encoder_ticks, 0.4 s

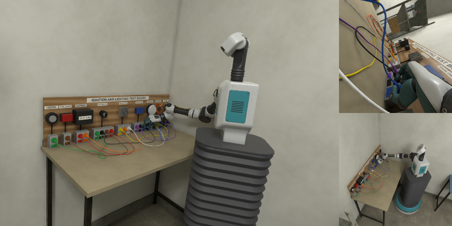R joints 17 49 71 108 -49 -102, 554 -465 45, 66 2 -75, 46 78 42, 7, tips 18 31 106, 18 63 107, 7 44 74, -10 41 65, -22 39 59. Torso joints 339. Base. Camera 185 1133 555, 12 -97 -22, -98 -15 12
2237,2605,2856,3279,1485,887,7,18,31,106,18,63,107,7,44,74,-10,41,65,-22,39,59,339,0,0,2048

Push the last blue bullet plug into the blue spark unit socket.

2193,2614,2919,3244,1529,983,8,18,31,106,18,62,107,7,44,74,-10,40,66,-21,39,60,339,0,0,2048
